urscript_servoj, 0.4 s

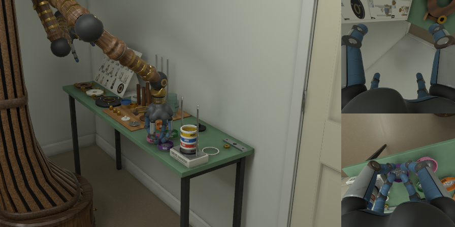R joints 79 72 -129 85 71 -51 -22, 505 -582 65, 0 0 -100, 76 65 0, 24, tips 0 -22 179, 22 0 179, 0 22 179, -22 0 179. L joints -63 31 132 132 -5 -79 -9, 395 581 246, 39 42 -82, -23 -82 -53, 195, tips 0 110 179, 110 0 179, 0 -110 179, -110 0 179. Torso joints 533. Base. Camera -201 -2330 951, 37 85 -37, 92 -40 0
servoj([1.3782, 1.2568, -2.2493, 1.4768, 1.2428, -0.8946, -0.3857]) # right
rq_move(223) # right
set_thumb([0.000, -0.022, 0.179]) # right
set_index([0.022, 0.000, 0.179]) # right
set_middle([0.000, 0.022, 0.179]) # right
set_ring([-0.022, 0.000, 0.179]) # right
servoj([-1.1074, 0.5439, 2.2976, 2.3019, -0.0912, -1.3746, -0.1634]) # left
rq_move(0) # left
set_thumb([0.000, 0.110, 0.179]) # left
set_index([0.110, 0.000, 0.179]) # left
set_middle([0.000, -0.110, 0.179]) # left
set_ring([-0.110, 0.000, 0.179]) # left
set_torso([0.533])
set_base([0.000, 0.000, 0.0000])

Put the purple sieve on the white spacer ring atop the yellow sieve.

servoj([1.3784, 1.1894, -2.2217, 1.4179, 1.2049, -0.9079, -0.4156]) # right
set_thumb([0.000, -0.021, 0.178]) # right
set_index([0.021, 0.000, 0.178]) # right
set_middle([0.001, 0.022, 0.179]) # right
servoj([-1.1070, 0.5434, 2.2960, 2.3045, -0.0920, -1.3777, -0.1626]) # left
set_torso([0.531])
set_base([0.000, 0.000, 0.0001])
